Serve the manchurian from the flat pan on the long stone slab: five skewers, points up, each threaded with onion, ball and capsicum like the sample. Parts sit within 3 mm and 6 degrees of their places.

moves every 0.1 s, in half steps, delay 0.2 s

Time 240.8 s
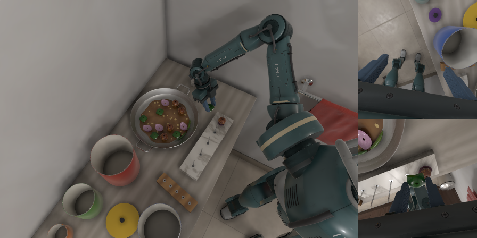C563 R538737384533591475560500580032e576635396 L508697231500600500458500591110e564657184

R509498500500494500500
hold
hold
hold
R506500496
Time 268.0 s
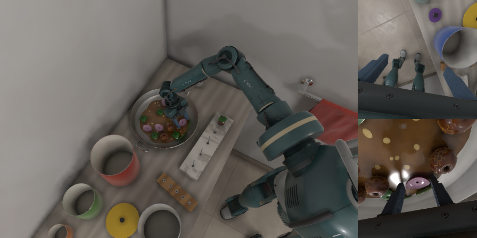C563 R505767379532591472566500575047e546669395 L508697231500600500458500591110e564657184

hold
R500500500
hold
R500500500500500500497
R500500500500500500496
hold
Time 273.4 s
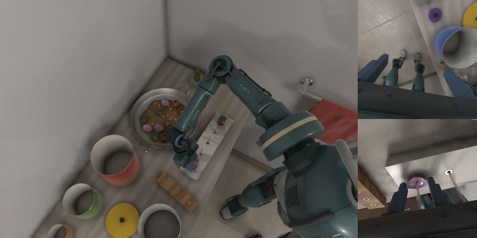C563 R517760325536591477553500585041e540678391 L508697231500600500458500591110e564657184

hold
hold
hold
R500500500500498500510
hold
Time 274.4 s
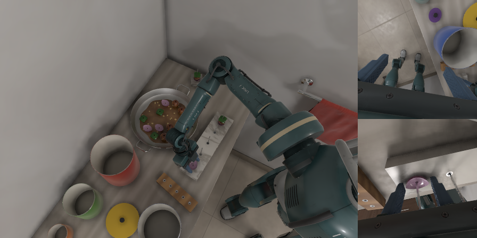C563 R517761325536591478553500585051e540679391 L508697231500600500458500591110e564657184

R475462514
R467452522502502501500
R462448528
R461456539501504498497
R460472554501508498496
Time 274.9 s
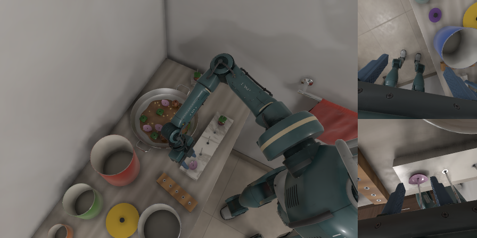C563 R511751329535591478553500585051e541674392 L508697231500600500458500591110e564657184

R460492572500512500500
R458508586500516500497
R458518595502520501500
R458522600502520501497
R460522594502520501500
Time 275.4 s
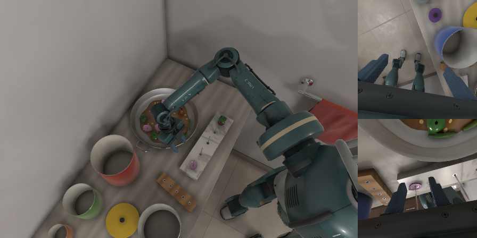C563 R500748347533591474562500579044e544670394 L508697231500600500458500591110e564657183

R464520587500518500500
R470516570502514501500
R481512548502508501500
R489506526502504501500
hold
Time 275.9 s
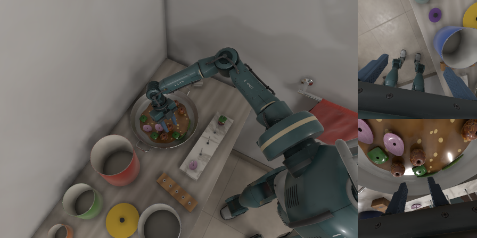C563 R490753369529591469574500568041e543672393 L508697231500600500458500591110e564657183

hold
hold
hold
R499508502
R501516503498502499500
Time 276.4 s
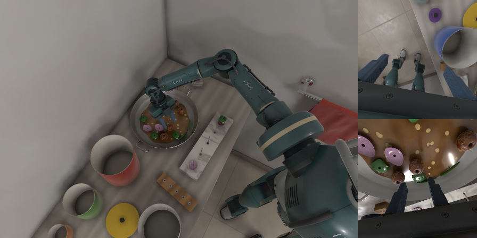C563 R490753371528591469574500567041e543672393 L508697231500600500458500591110e564657184

R503528504
R503538504
R501540503
R500538500
R500528500
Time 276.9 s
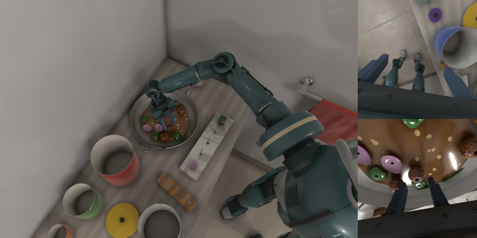C563 R490761372528590468575500566041e541676392 L508697231500600500458500591110e564657184

R502516501
hold
R500502500
R498500499499500502497
R498500499499500502496
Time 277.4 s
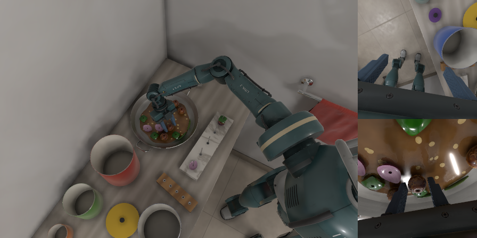C563 R490765372528590468575500566041e541679391 L508697231500600500458500591110e564657184

hold
R500500500500500500497
hold
R500500500500500500497
hold
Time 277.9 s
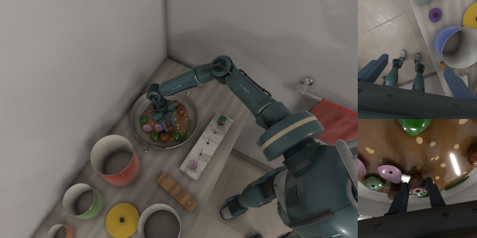C563 R490765372528591468575501566033e541679391 L508697231500600500458500591110e564657184

hold
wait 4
R500490500
R500478500
R501462498
R503450495
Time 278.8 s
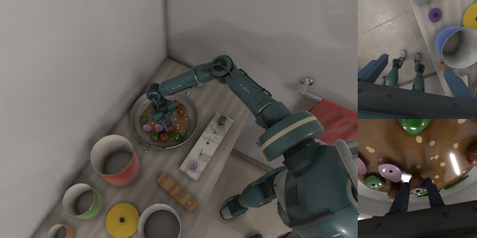C563 R490763372528591468575501566032e541677392 L508697231500600500458500591110e564657184

R508444484500498500500
R514446467501494498500
R523450444501490498500
R531458428498486499500
R538462418498484499500
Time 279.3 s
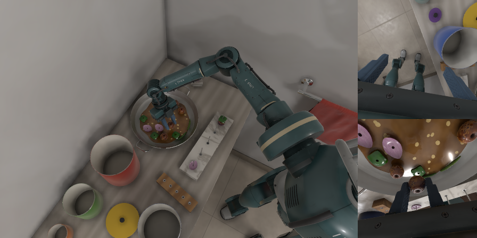C563 R494748363530591470571500570032e545669394 L508697231500600500458500591110e564657184

R538464414498484499500
R539464412498482499500
R538466414500482500500
R535468419501484498500
R531472428499486497500
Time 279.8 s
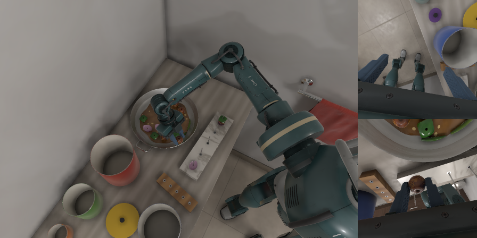C563 R503739342533591475560500580032e546666395 L508697231500600500458500591110e564657184

R521480448498490499500
R514486467
R508492484498498499500
hold
hold
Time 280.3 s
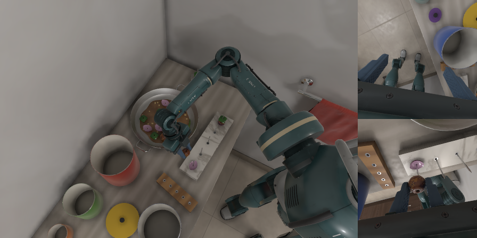C563 R509734330536591478554500584032e543670394 L508697231500600500458500591110e564657184

hold
R506502496
R515502492
R525502486
R534504481
R533510483
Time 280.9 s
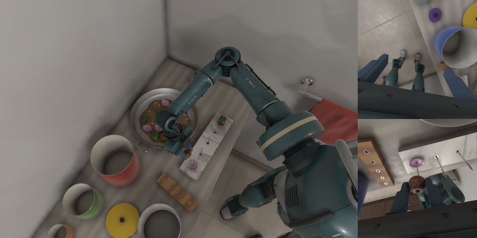C563 R511734329536591477553500585032e544669394 L508697231500600500458500591110e564657184

R525514486
R515520492
R506528496
R503538499
R500548500
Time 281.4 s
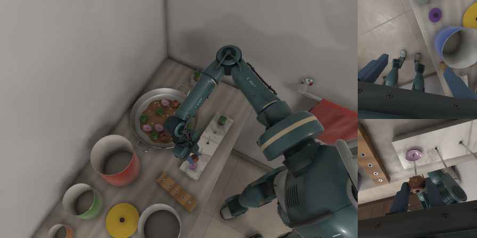C563 R518738325536591478554500584032e544669394 L508697231500600500458500591110e564657184

R498556499
R498560499
R498556499
R500546500
R500528500
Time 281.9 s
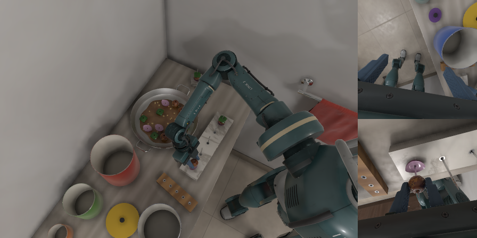C563 R517752325536590477554500584032e542676392 L508697231500600500458500591110e564657184

R500514500
R500506500
hold
hold
R500502500500498500507
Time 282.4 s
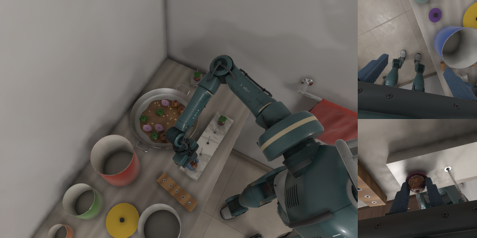C563 R517758325536590477554500584032e541678392 L508697231500600500458500591110e564657184

hold
R500500500
hold
R496494503
R491488505
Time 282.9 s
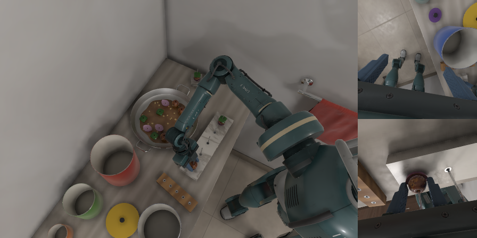C563 R517758325536590477553500585039e541678391 L508697231500600500458500591110e564657184

R484476510
R474462516
R466454523
R463452531502500501500
R463462544502500501503
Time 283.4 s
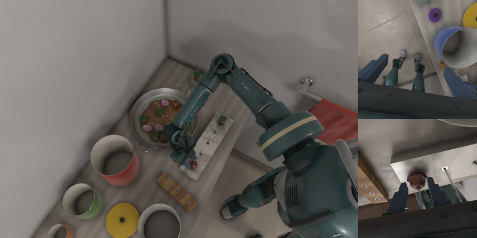C563 R512750328536590477553500585039e542675392 L508697231500600500458500591110e564657184

R464482560500498500500
R467504577500496500500
R468524593
R470530597500496500500
R474530590
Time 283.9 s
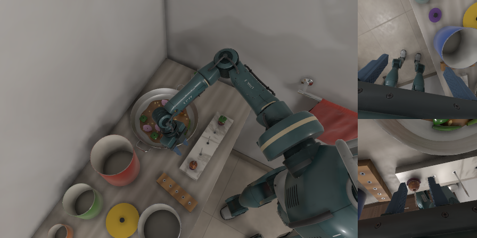C563 R502747346536591478552500586042e544671394 L508697231500600500458500591110e564657184

R480526573502496501500
R487518549
R493510528
hold
hold
